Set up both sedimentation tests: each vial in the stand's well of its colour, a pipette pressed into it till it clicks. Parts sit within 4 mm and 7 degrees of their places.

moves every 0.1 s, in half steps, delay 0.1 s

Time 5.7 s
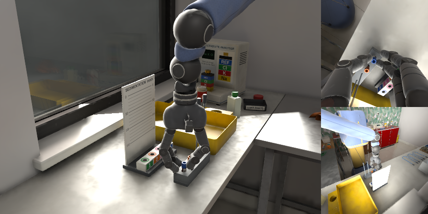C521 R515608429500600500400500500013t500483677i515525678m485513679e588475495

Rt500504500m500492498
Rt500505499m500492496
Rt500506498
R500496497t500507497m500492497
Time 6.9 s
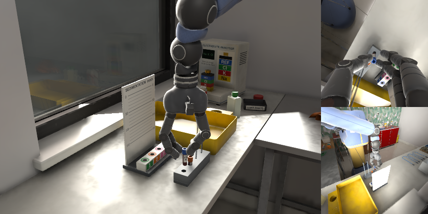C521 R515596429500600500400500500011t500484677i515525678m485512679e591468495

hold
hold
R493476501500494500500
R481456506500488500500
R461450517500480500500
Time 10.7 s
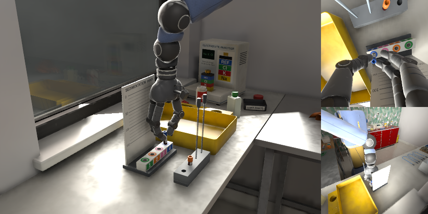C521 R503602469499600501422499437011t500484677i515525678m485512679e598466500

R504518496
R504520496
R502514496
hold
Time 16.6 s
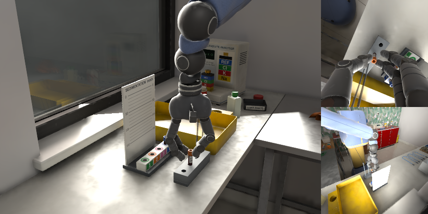C521 R520601438503600506400503506012t500484677i515525678m485512678e593470497

R500468497
R500482497
hold
hold
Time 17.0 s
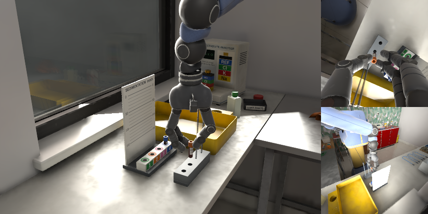C521 R520597438503600506400503506012t500484677i515525678m485512678e594467497

R493476493500494500500
R483454488500484500500e498468483
R469448485500474500500
R457456483500466500500
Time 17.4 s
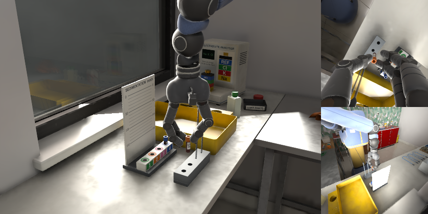C521 R516589437502600506400503494012t500484677i515525678m485512678e593462493

R447466490500462500500
R445474500500464500500
R447484511500464500500e481490477
R451494524500466500500e486494483
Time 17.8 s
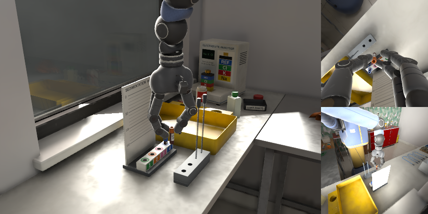C521 R504584437501600506406503466012t500484677i515525678m485512678e588458487

R458504537501466501500e492500491
R463514543500462503500e494508500
R473524547501462501500
R482532542501466501500
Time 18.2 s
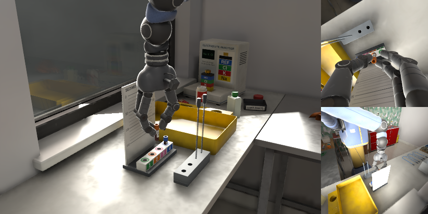C521 R495587447499600506419503441012t500484677i515525678m485512678e587458486

R489540529501478501500
R495540518501488501500
R500524506
hold
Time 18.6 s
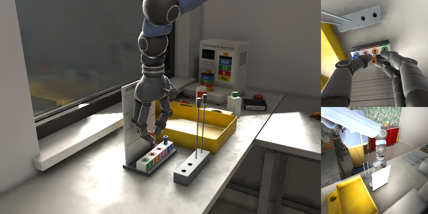C521 R493596452498600507427503432012t500484677i515525678m485512678e586463487

R502496496
hold
hold
hold
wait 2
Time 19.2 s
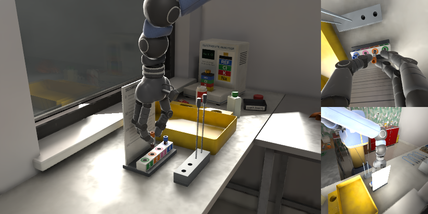C521 R493595452498600507427503432012t500484677i515525678m485512678e586463487

R503510492
R505522490e492516500
R500520494e493512498
R497512500
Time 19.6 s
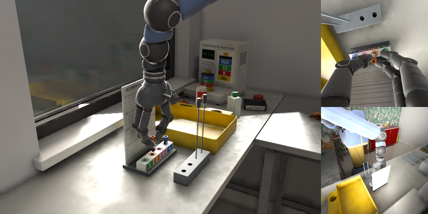C521 R494599451498600507427503432012t500484677i515525678m485512678e585464487

R497510503500500500500
R499508501
R500506500
R500506500
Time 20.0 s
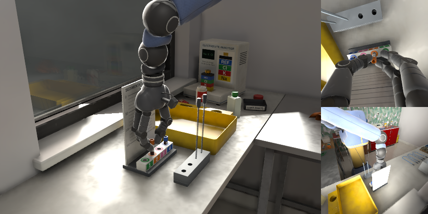C521 R493602451498600507427503432012t500484677i515525678m485512678e584466487

hold
hold
hold
R502508496
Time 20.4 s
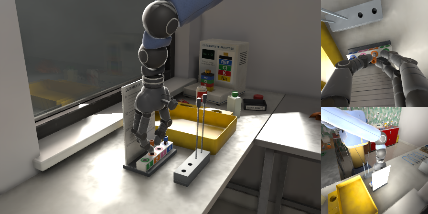C521 R493602452498600507427503432012t500484677i515525678m485512678e584466487

R502518496
R503520497
R503514497
R500506497
